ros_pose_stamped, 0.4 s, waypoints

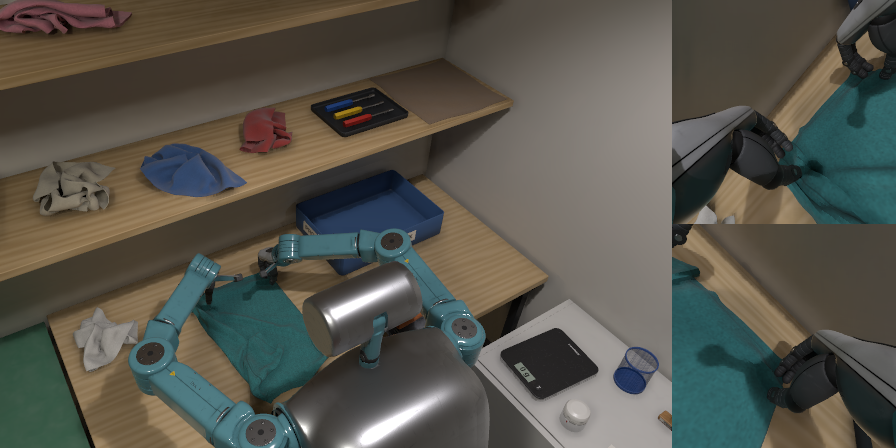R 700 -80 16, 0 0 -100, 100 0 0, 17, tips 16 31 124, 21 63 125, 4 63 125. L 683 120 64, -1 1 -100, -98 18 1, 23, tips 15 -28 125, 21 -66 126, 4 -67 126. Base. Camera -444 472 1311, 63 -43 -65, -53 -84 4
right_pose: {position: {x: 0.6998, y: -0.0797, z: 0.0155}, orientation: {x: 0.706, y: 0.708, z: 0.002, w: 0.001}}
right_gripper: {position: 0.0174}
right_thumb: {thumb_x: 0.0155, thumb_y: 0.0309, thumb_z: 0.1239}
right_index: {index_x: 0.0209, index_y: 0.0630, index_z: 0.1250}
right_middle: {middle_x: 0.0042, middle_y: 0.0634, middle_z: 0.1248}
left_pose: {position: {x: 0.6832, y: 0.1201, z: 0.0640}, orientation: {x: 0.639, y: -0.769, z: -0.005, w: 0.000}}
left_gripper: {position: 0.0234}
left_thumb: {thumb_x: 0.0151, thumb_y: -0.0280, thumb_z: 0.1246}
left_index: {index_x: 0.0210, index_y: -0.0663, index_z: 0.1256}
left_middle: {middle_x: 0.0039, middle_y: -0.0665, middle_z: 0.1257}
base: {forward: 0.0000, left: 0.0000, turn_left: 0.000}

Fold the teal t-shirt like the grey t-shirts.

right_pose: {position: {x: 0.6994, y: -0.0803, z: 0.0118}, orientation: {x: 0.707, y: 0.707, z: 0.000, w: 0.001}}
right_gripper: {position: 0.0195}
right_thumb: {thumb_x: 0.0156, thumb_y: 0.0301, thumb_z: 0.1236}
right_index: {index_x: 0.0209, index_y: 0.0638, index_z: 0.1252}
right_middle: {middle_x: 0.0042, middle_y: 0.0634, middle_z: 0.1249}
left_pose: {position: {x: 0.6381, y: 0.0820, z: 0.0765}, orientation: {x: 0.550, y: -0.835, z: -0.006, w: 0.001}}
left_gripper: {position: 0.0241}
left_thumb: {thumb_x: 0.0152, thumb_y: -0.0273, thumb_z: 0.1248}
left_index: {index_x: 0.0209, index_y: -0.0662, index_z: 0.1257}
left_middle: {middle_x: 0.0038, middle_y: -0.0667, middle_z: 0.1258}
